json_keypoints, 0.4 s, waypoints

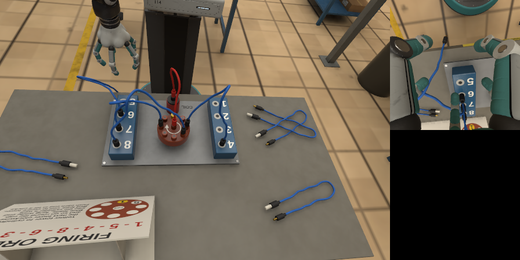R 403 -169 966, -2 2 -100, 83 56 -1, 108, tips 0 -66 147, 57 -18 147, 35 49 147, -35 48 147, -57 -18 147. Base. Camera 1055 63 1537, -54 9 -84, -2 99 12
{"arm": {"points": [405.4, -171.1, 1086.1, 350.0, -204.7, 966.5, 456.1, -132.9, 965.8], "thumb": [0.0, -66.3, 146.7], "index": [56.7, -18.4, 146.8], "middle": [35.1, 48.6, 146.8], "ring": [-35.1, 48.4, 146.8], "little": [-56.5, -18.2, 146.5]}, "base": [0.0, 0.0, 0.000]}

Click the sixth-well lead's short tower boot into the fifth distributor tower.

{"arm": {"points": [392.0, -186.8, 1042.0, 353.7, -218.3, 922.6, 421.9, -150.3, 921.7], "thumb": [0.0, -52.3, 146.7], "index": [39.3, -12.5, 146.9], "middle": [24.3, 33.3, 146.8], "ring": [-24.0, 33.6, 146.9], "little": [-39.1, -12.8, 146.6]}, "base": [-0.1, -0.1, 0.000]}
